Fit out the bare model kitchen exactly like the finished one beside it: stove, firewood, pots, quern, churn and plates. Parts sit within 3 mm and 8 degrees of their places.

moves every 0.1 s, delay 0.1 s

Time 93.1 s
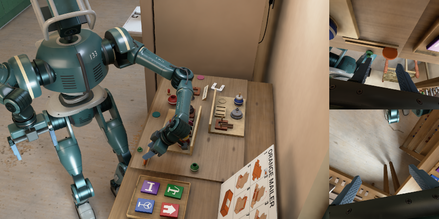C541 R388713444501600500585499553110e321642474 L478758484447581524458500409056e515712546

L500497503494528488500
L500498502493530488500
L501499501492530490500
L501500501490529491500
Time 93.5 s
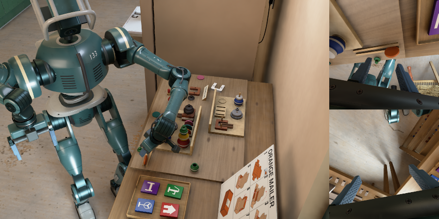C541 R388713444501600500585499553110e321642474 L479757484471590532427500432056e512707540

L500500500489529492500
L499500499488529493500
L499501499488529495500
L499500498487528497500
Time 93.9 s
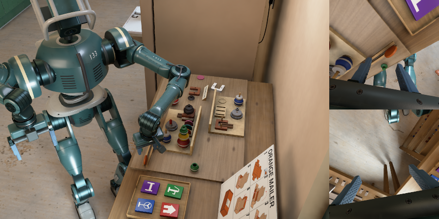C541 R388713444501600500585499553110e321642474 L478757484493597523405500470056e513704540

L498500498487528498500
L498502498488527499500
L497503498489524500500
L497505498492517501500
